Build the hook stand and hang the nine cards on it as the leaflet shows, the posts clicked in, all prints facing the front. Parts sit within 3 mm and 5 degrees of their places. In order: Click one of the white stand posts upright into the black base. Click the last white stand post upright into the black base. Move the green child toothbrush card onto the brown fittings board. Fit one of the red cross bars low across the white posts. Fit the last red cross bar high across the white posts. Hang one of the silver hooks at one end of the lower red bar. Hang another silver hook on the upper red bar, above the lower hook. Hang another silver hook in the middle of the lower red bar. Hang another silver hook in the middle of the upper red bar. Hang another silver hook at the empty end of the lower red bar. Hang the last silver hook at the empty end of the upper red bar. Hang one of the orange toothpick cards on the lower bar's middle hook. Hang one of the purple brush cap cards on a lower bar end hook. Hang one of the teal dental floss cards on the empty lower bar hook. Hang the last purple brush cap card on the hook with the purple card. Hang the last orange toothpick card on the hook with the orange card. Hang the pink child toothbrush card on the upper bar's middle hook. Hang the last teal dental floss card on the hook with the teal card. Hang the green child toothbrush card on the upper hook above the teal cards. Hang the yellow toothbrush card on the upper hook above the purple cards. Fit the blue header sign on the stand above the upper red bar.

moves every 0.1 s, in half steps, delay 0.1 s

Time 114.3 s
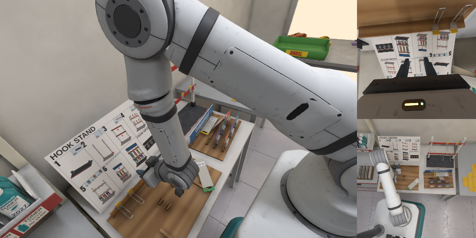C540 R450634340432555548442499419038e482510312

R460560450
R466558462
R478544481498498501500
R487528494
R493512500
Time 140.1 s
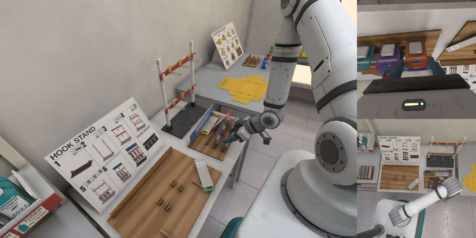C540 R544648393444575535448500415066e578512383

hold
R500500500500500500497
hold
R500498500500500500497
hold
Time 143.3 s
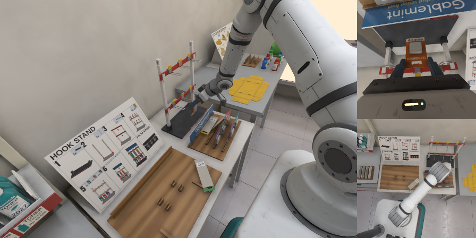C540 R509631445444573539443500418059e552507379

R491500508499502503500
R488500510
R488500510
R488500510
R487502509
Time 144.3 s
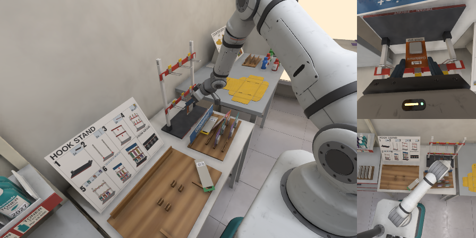C540 R503632450444573539442499418059e548511380

R482500512
R490500507
R497500502
hold
hold
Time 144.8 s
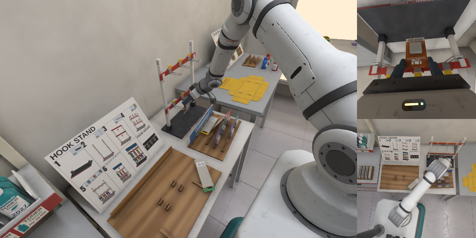C540 R499632453444573540442499419059e546513380

R498500501
R497500502
R495502503
R495502503
R497500502
R500498500500500500511
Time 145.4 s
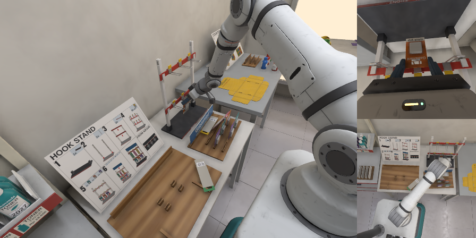C540 R497633454444573540442499419059e545514381

hold
R500500500
hold
hold
hold
R507490496
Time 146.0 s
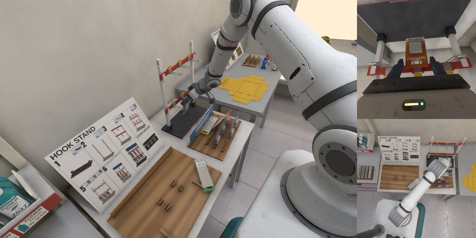C540 R497633454444573540442499419070e545514381

R517482489
R534474475
R553472463
R570476450499498498500
R581484438
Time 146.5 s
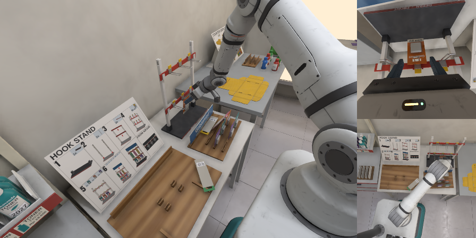C540 R504628449444573540442499419070e549507378

R587490432499498498500
R587492432499498498500
R587496432499496498500
R587496432
R587496432
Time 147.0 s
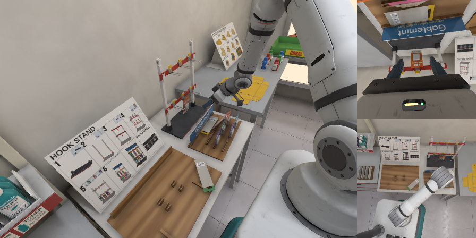C540 R528625432444574538444500417070e563497374

R587500432499498498500
R583506434499496498500
R580516436
R573530440497498499500
R563546447497498499500
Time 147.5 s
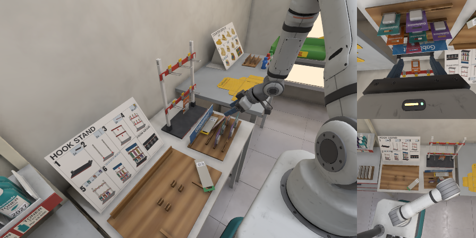C540 R553627412444574537445500416070e584494370

R541562464499496498500
R519568481
R504554495
R498534501
R497516499
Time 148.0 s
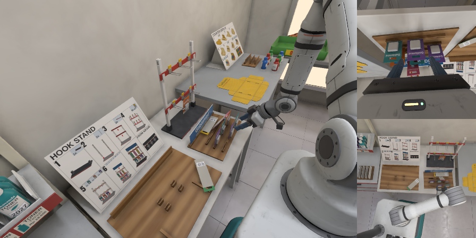C540 R560641406444575535447500415070e592505376

R497504499
hold
hold
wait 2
R495504503
R489510509
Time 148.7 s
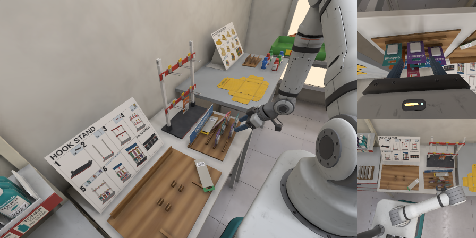C540 R560643406444575535447500415070e591507378

R481518515
R478522517499498498500
R480518513
R485512510
R493506504
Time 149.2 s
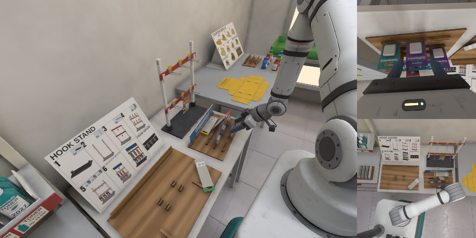C540 R555647409444576534448500415070e587511381

hold
hold
R500500500500500500497
R500500500500500500496
hold
R500498500500500500497
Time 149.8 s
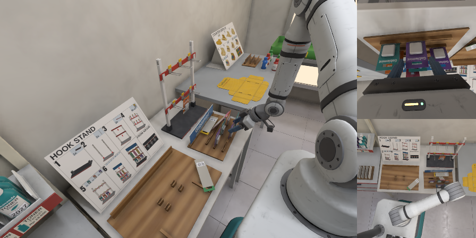C540 R554648410444576534448500415066e586512381

hold
R500500500500500500497
hold
R500500500500500500497
hold
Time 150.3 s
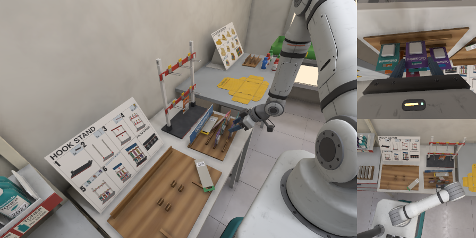C540 R554648410444576534448500415059e586512381

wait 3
R500488500
R502474499
R502452499
R500432500
R499412503501502502500
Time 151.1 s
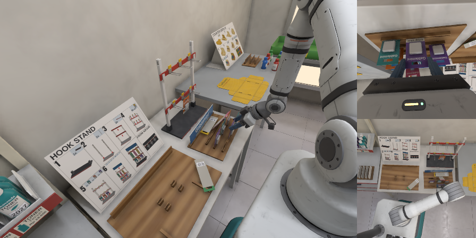C540 R555643410444576534448500415059e586506378

R497398507
R494392513500502500500
R490394521
R483402537500502500500
R481416555501502502500
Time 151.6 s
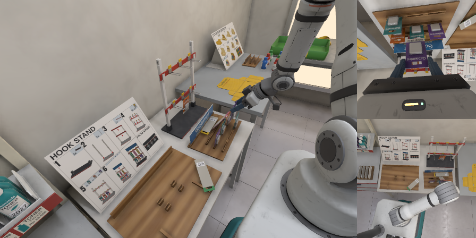C540 R553616412445575535446500416059e581484362

R474450577
R468484590499502503500
R464514595
R462532589501502502500
R460542581503502501500
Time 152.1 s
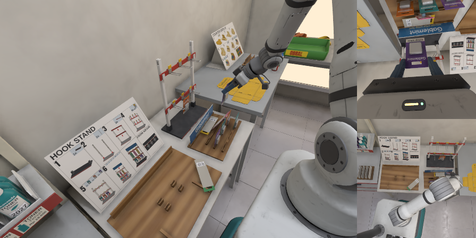C540 R545605432444575536445499416059e575483362

R457546573
R456550564
R456552557501504502500
R454550551
R456550546
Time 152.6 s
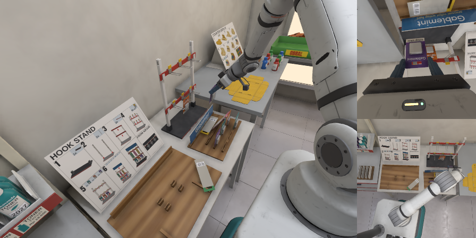C540 R534617452444574537444500417059e568499376

R457550540
R461546535502502499500
R469532525
R481520515501502502500
R492510505
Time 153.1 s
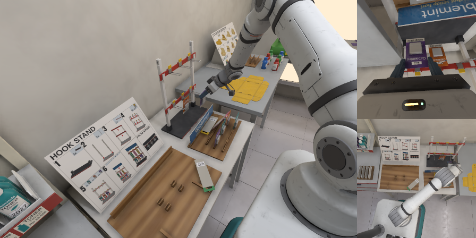C540 R522629462445574538443500418059e561513383

hold
hold
hold
R498498504
R493498507
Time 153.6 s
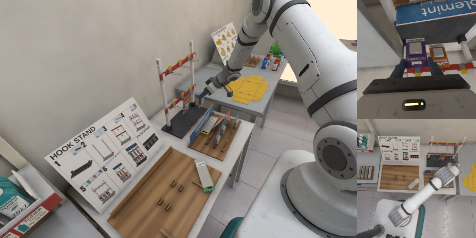C540 R521631463444573539442500418059e560515384

R488498508
R487498509
R488500510
R489504509
R487506509
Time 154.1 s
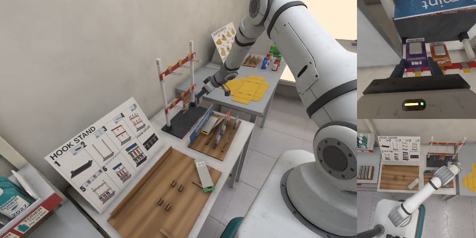C540 R518631465444573539442500418059e559516384

R483504511502500499500
R478504514
R476502518
R478502517
R483500514
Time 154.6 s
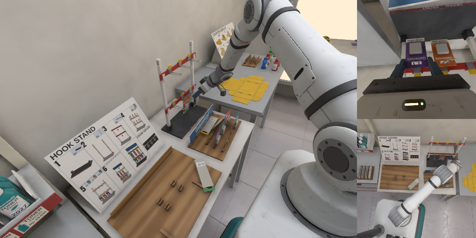C540 R513632468445573539443500418059e556519385

hold
hold
R500500500
hold
hold
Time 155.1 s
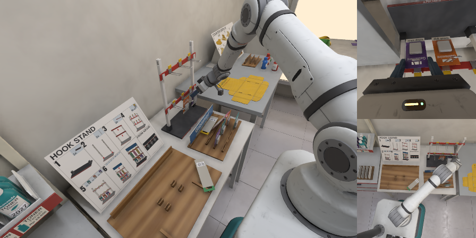C540 R511632470445573539442500418059e554521386

R498500501
R497502502
R495502503
R495502503
hold
R500500500500500500511
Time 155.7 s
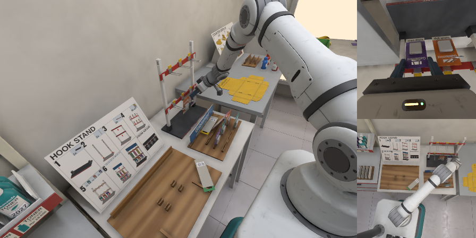C540 R510633471445573539443500418059e554522386

R500498500
hold
hold
hold
hold
R507492496
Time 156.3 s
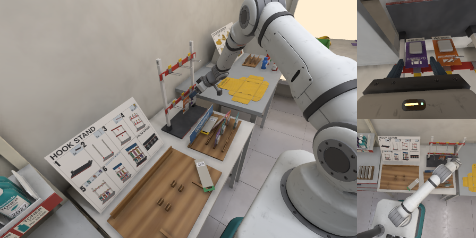C540 R510633471445573539443500418070e554522386

R515482490
R532474477
R551470465
R568476451499498498500
R581484438
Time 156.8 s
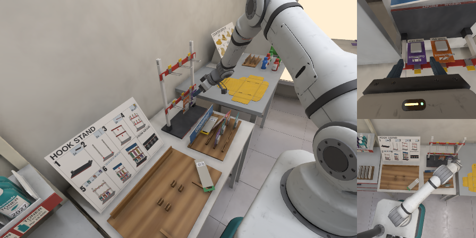C540 R518627465445573539442501418070e560512383

R584492431
R584494431498498501500
R584494431
R587494432499496498500
R586496430
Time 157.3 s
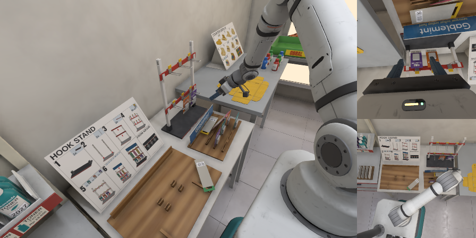C540 R539625449444574538443500417070e571503378

R584500431
R581506433497498499500
R577516435
R571532440500498500500
R561546446500496500500
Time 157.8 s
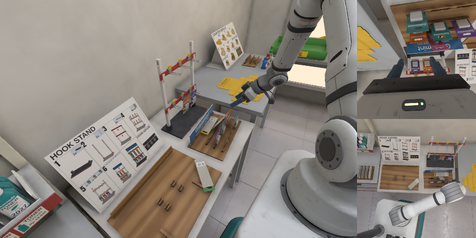C540 R562626431444575537445500416070e587498373

R539560465
R518566484499498498500
R501554494
R496534501
R498516501
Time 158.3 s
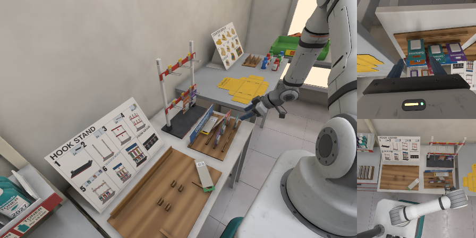C540 R571642423444575535447500415070e596509377

hold
hold
hold
hold
hold
R493504504
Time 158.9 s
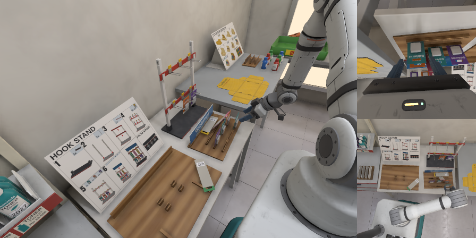C540 R571643423444575535447500415070e596510378

R487508509
R480516513
R477520515499500498500
R478518514
R485512510
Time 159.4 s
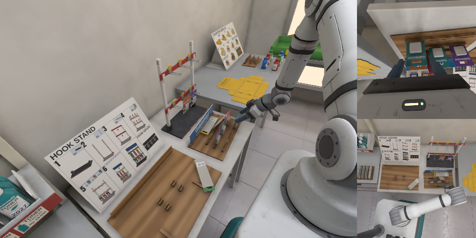C540 R565647426445576535447500415070e592514381

R493506504
hold
hold
R500500500500498500497
R500500500500498500496
hold
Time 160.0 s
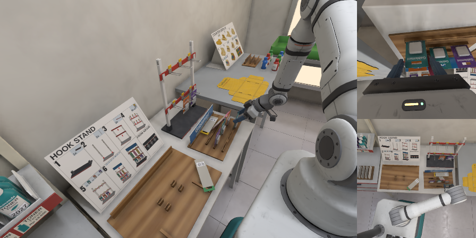C540 R564648427444576534448500415070e592515382

R500500500500502500497
hold
R499498498500500500497
hold
R500500500500500500497
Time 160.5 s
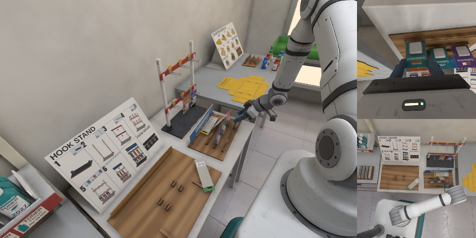C540 R564648427445576535447500415060e591515381

hold
hold
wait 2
R502490499
R502476499
R505454497
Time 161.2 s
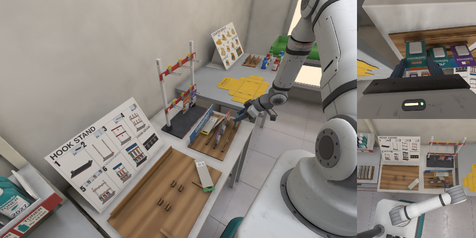C540 R565646427444576535447500415059e591514381

R508434495
R505414490
R500402486501502502500
R486398483
R471402481
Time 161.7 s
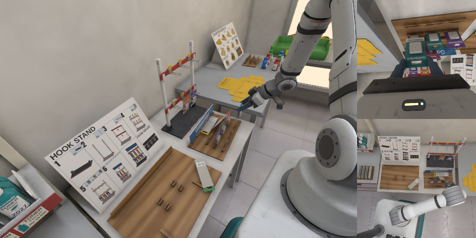C540 R565623423445575536446501416059e589493368

R448412482498502501500
R429426482
R413444483
R405458486501500502500
R400476489501502502500
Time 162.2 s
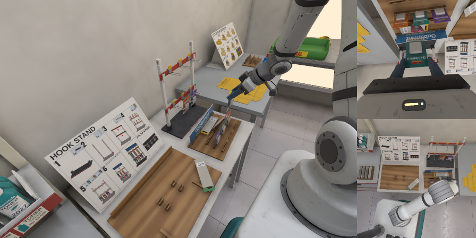C540 R548605419445575536445500416059e578480357

R399488494
R402504499
R408518505501502502500
R417532511
R423540514
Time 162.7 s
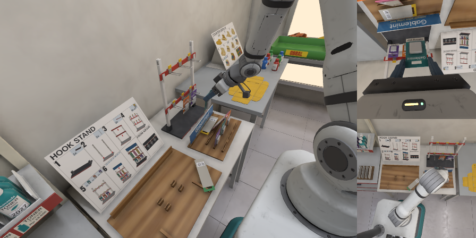C540 R521606418445574538443500418059e562478356

R433546518
R441552519501502502500
R448554522
R453554523
R459554522
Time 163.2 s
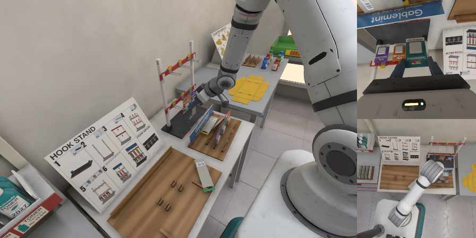C540 R503621424445574538443500418059e547492367

R465552520
R475540516501502502500
R485524510
R495510503
hold
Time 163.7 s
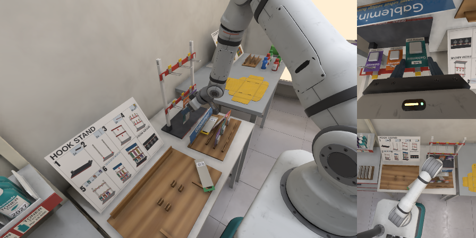C540 R497630428444573539442499419059e542501372

hold
R496500505501500497500
R491500508
R489500509
R488500508
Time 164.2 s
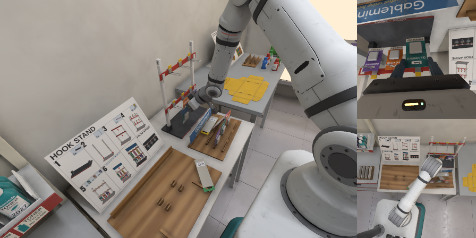C540 R496630429445574539442500419059e541502372

R487502509
R487504509
R486504511
R484504513
R479504516
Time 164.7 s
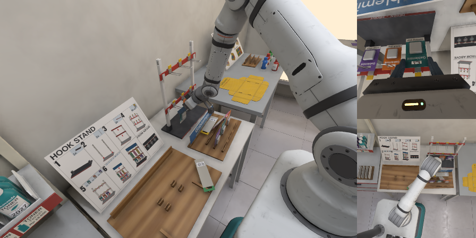C540 R492631432445574539442500419059e539503373

R475504516
R478502517
R483502514
hold
hold
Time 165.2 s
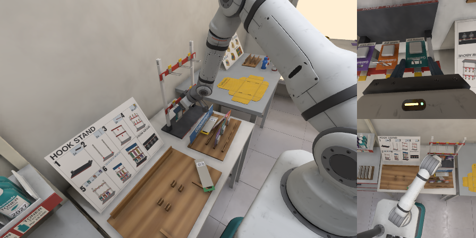C540 R487632436445574539442500418059e536506374

R500498500
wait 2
R498500501
R497502502
R495502503
R494502502
